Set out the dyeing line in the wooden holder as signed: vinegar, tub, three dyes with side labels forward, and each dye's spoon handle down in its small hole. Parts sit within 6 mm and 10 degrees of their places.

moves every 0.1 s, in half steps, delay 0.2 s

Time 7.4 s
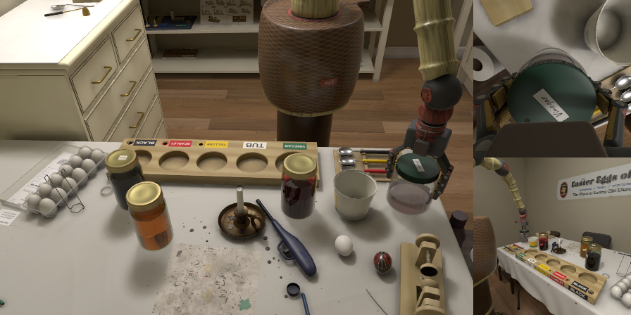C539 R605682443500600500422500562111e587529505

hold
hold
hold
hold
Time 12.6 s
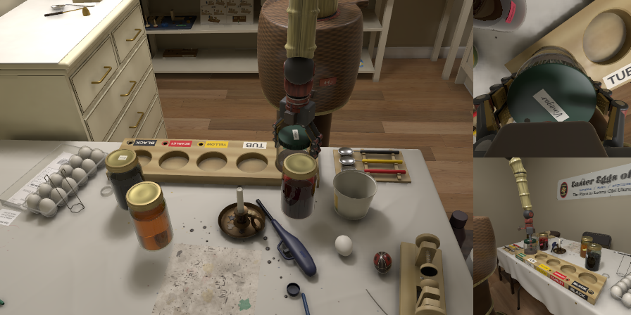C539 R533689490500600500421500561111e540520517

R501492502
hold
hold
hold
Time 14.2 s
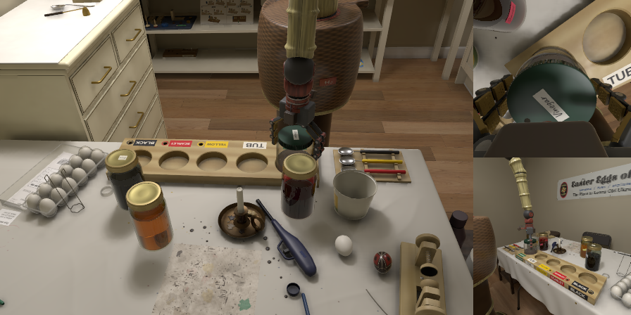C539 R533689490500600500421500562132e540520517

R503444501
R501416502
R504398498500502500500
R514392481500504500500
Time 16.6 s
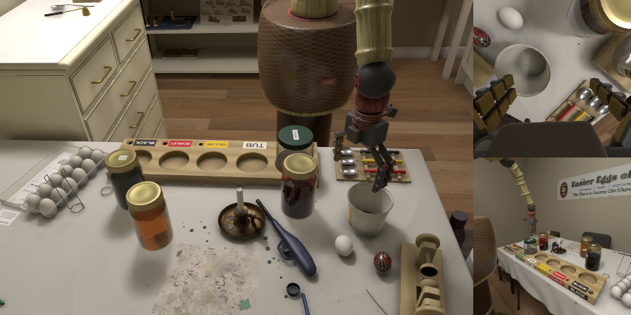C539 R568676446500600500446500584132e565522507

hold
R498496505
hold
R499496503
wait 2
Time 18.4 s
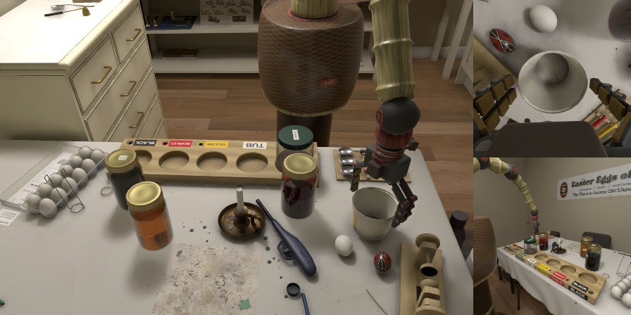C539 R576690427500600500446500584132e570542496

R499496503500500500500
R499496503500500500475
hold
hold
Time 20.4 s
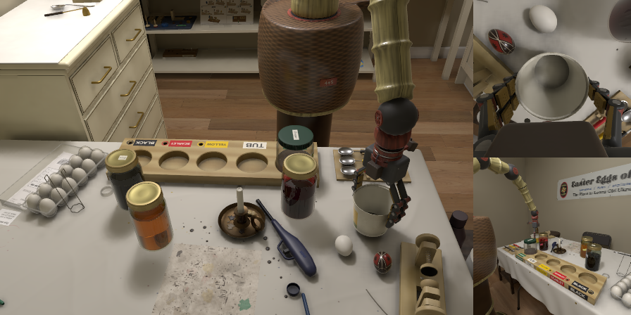C539 R576686427500600500446500584106e570537498

R498478501
hold
hold
hold
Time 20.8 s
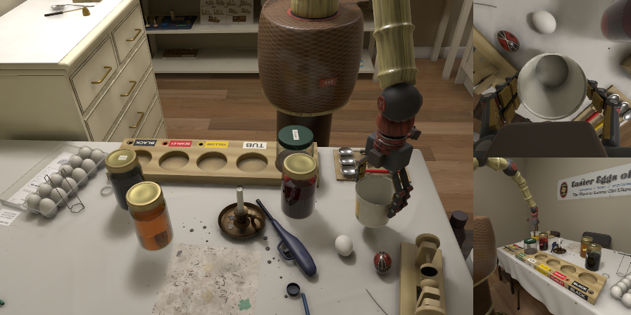C539 R576680427500600500446500584103e570534499

R499496503500500500494
hold
hold
hold
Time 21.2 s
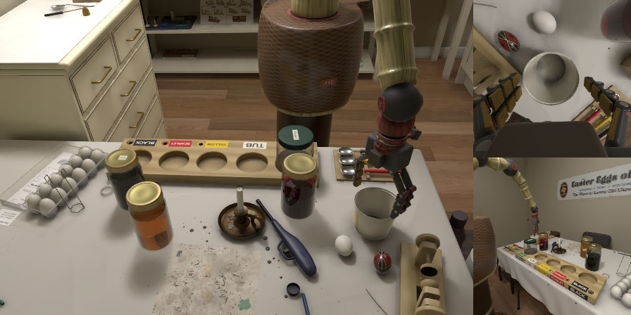C539 R576680427500600500446500584117e570534499

hold
hold
R499496503500500500526
hold
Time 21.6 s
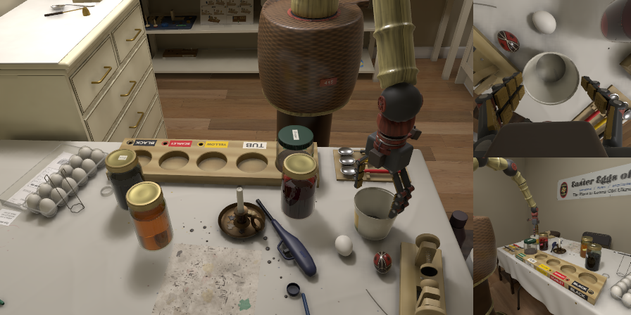C539 R576680427500600500446500584107e570534499

hold
hold
hold
hold
hold
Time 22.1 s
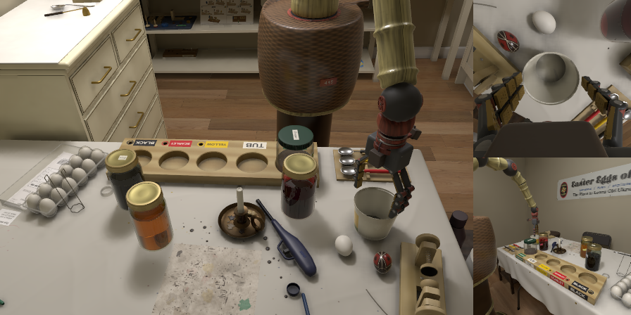C539 R576680427500600500446500584115e570534499

hold
hold
hold
hold
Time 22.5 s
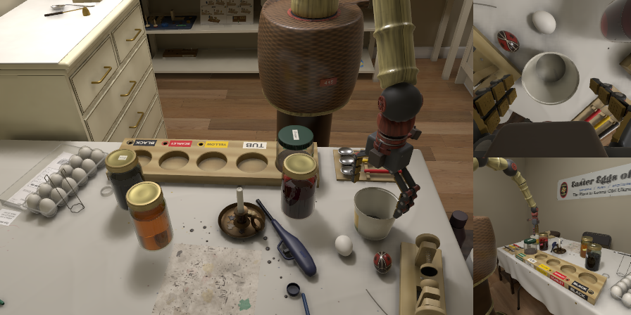C539 R576680427500600500446500584132e570534499

hold
R505512502
R509528501
R508546503
R504550500
R502544504
R499530503
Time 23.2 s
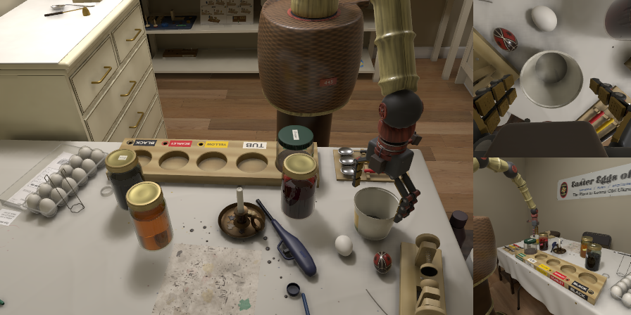C539 R577687427500600500446499584132e571540496

R499512503497500499500
hold
hold
R498496501500500500475
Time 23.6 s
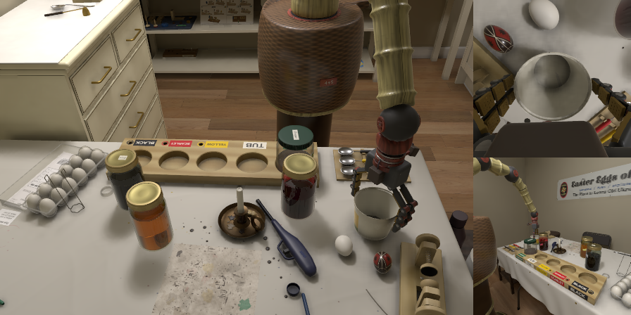C539 R577693427500600500446500584132e571543496

hold
hold
hold
hold
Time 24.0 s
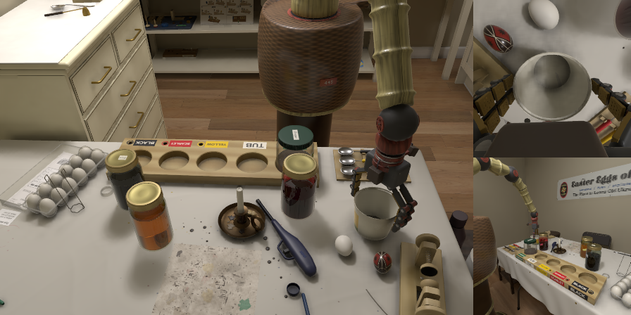C539 R577693427500600500446500584132e571544496

hold
hold
hold
R501498502500500500493
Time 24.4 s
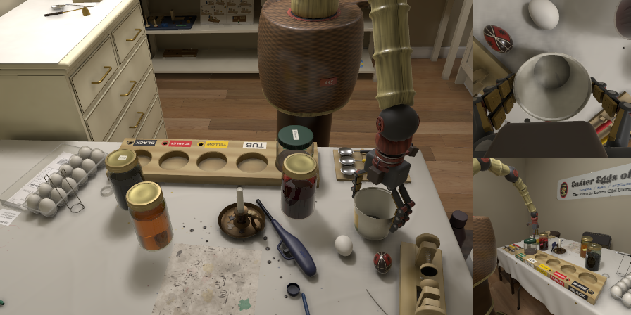C539 R577693427500600500446500584113e571544496

hold
R499496503
R499484503
R499468503500500500490
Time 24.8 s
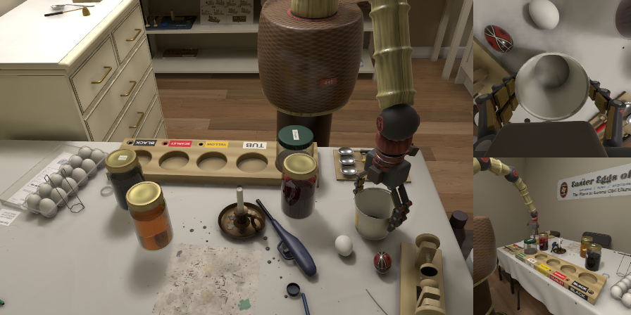C539 R577692427500600500446500584107e571543496

R500450500
R499444503
R499450503500500500505
R499462503
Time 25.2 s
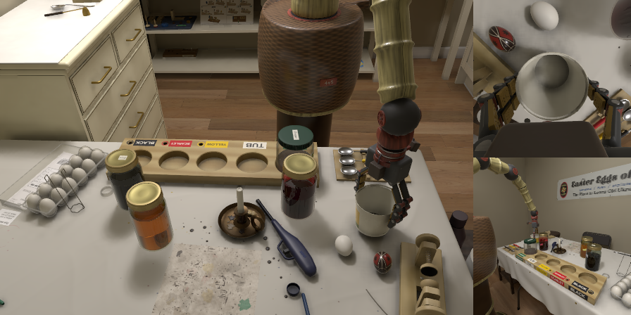C539 R577686427500600500446500584104e571537498

R500478500
hold
hold
R499498503500500500497
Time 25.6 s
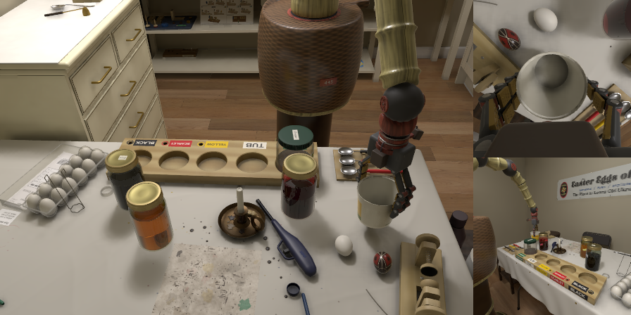C539 R577680427500600500446500584110e571534499

hold
hold
hold
hold
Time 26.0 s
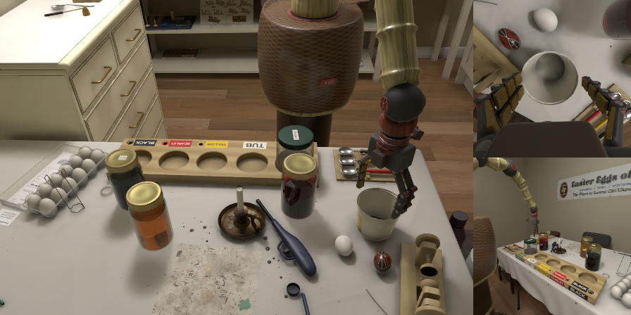C539 R577680427500600500446500584108e571534499

R499496503500500500525
hold
hold
hold
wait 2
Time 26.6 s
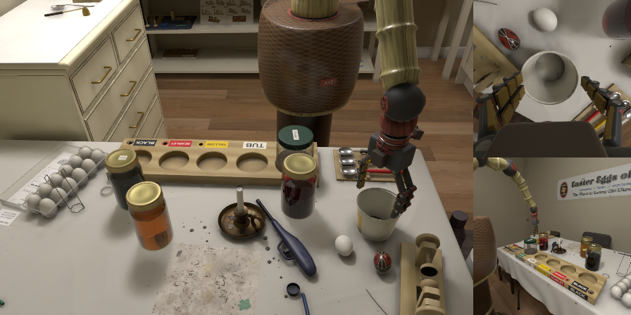C539 R577680427500600500446500584112e571534499

hold
hold
R500502500
R506514498
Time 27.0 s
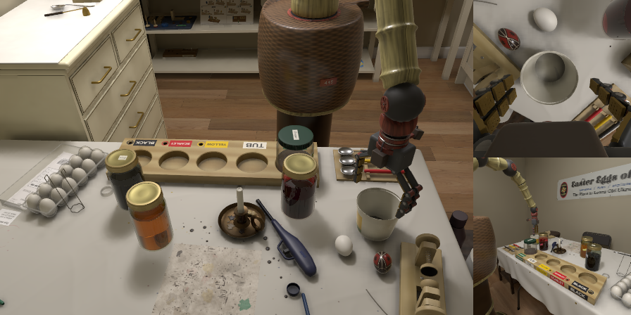C539 R577680427500600500446500584132e571534499

R509530496
R508544499
R503548501
R499542503
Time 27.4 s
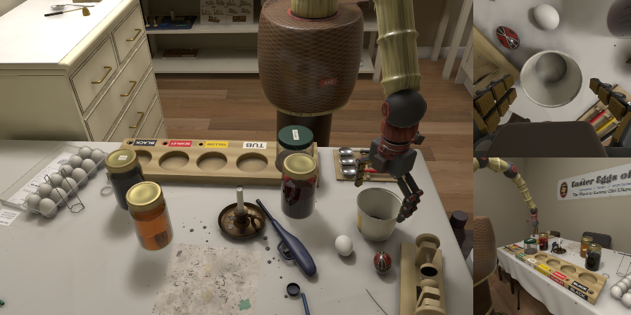C539 R578686426500600500446500584132e572539497

R498526501
R499510503
hold
R499496503
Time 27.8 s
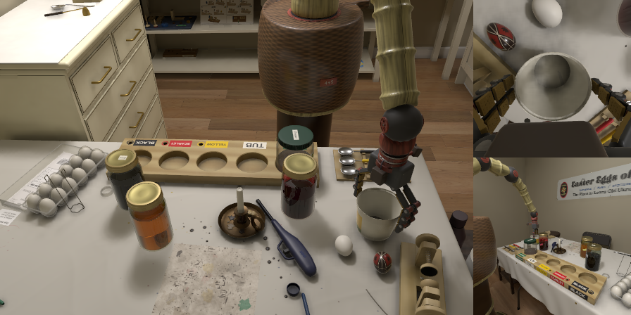C539 R578693426500600500446500584132e572544495

R498496501499500498474
hold
R499498503500500500500
hold
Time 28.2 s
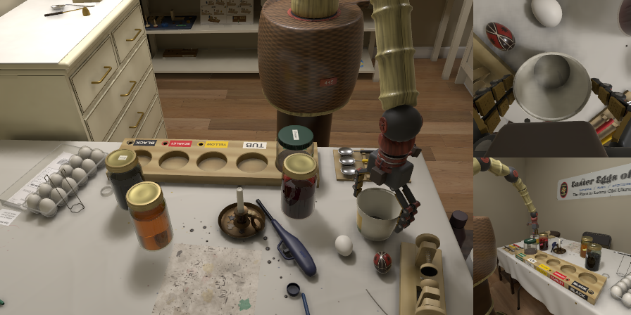C539 R578693426500600500446500584132e571544495

hold
hold
hold
hold
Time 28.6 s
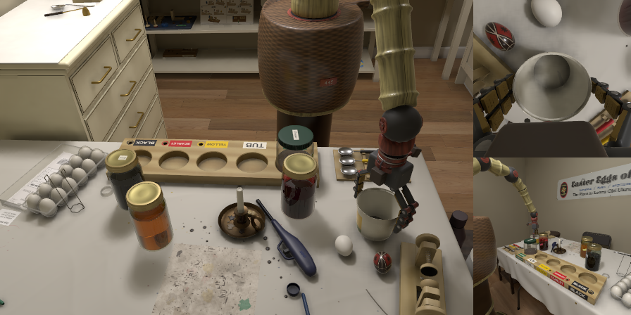C539 R578693426500600500446500584118e572544495

hold
hold
hold
hold
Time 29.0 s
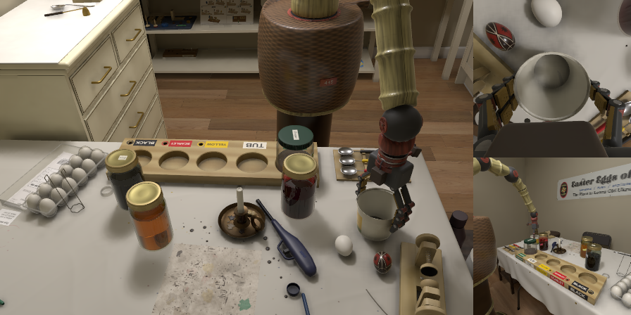C539 R578693426500600500446500584107e572544495

R498482501
R498464501
R497448499
R499448503
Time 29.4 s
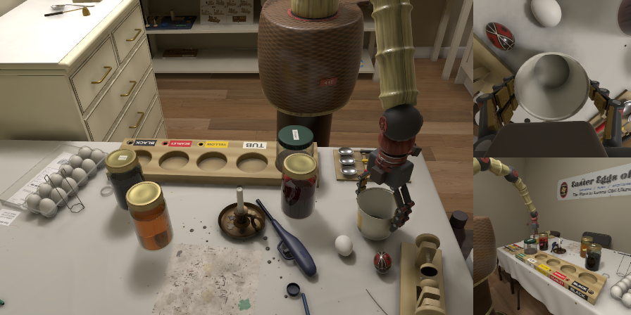C539 R578690426500600500446500584107e571542496

R499454503
R501462502
R498478501
R499488498
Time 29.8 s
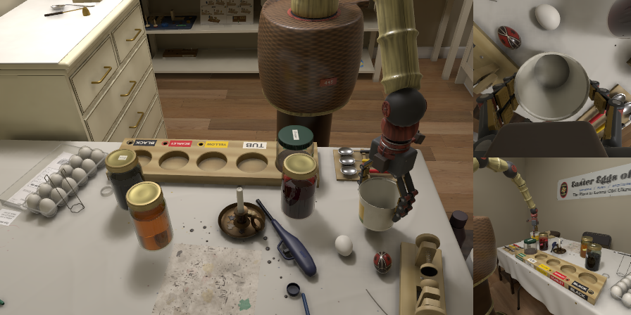C539 R578681427500600500446500584107e571535498

hold
hold
hold
R499474503
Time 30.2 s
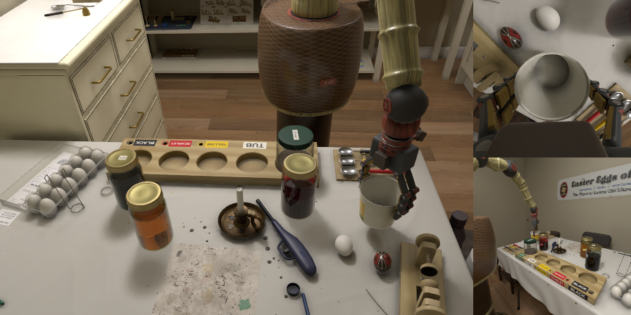C539 R578680426500600500446500584107e571535498

R499448503
R498416501
R498402505
R495388504
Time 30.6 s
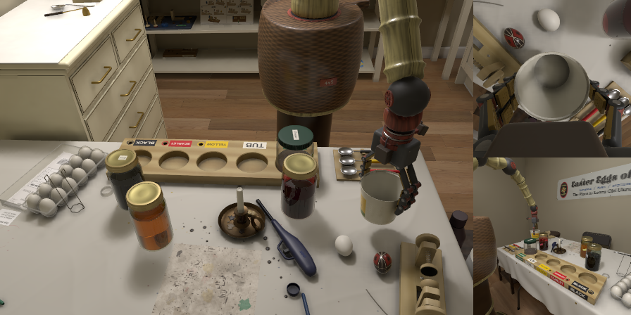C539 R578672426500600500446500584107e571528501

R491386508
R474392522
R455408538
R434434559
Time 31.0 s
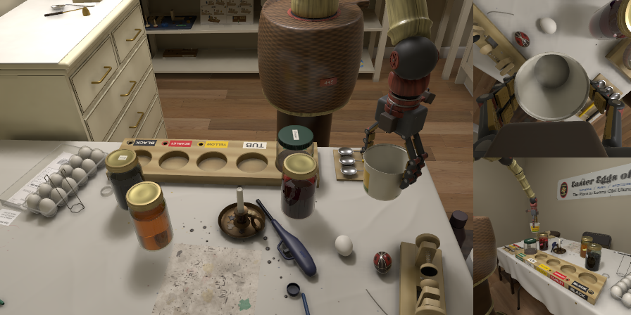C539 R576651428500600499446501584107e569513509

R419458569
R413478576
R412484574
R413488576
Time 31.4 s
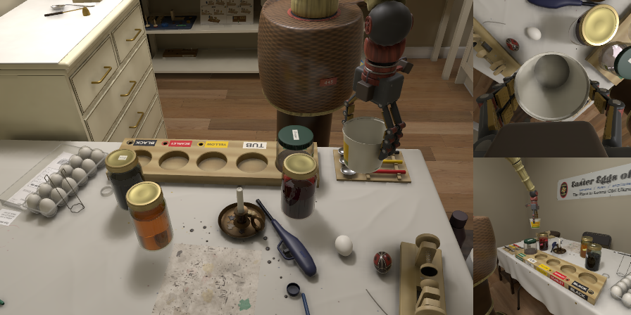C539 R562641441500600499446501584107e561501519

R413488576
R414490578
R413488576
R413488576
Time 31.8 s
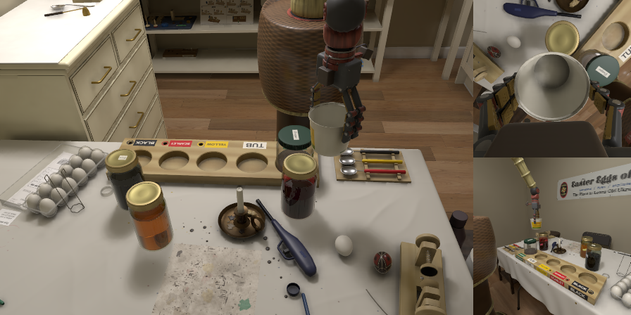C539 R544639455501600499446501584107e553495528

R413488576
R415488575
R415488577
R414488578
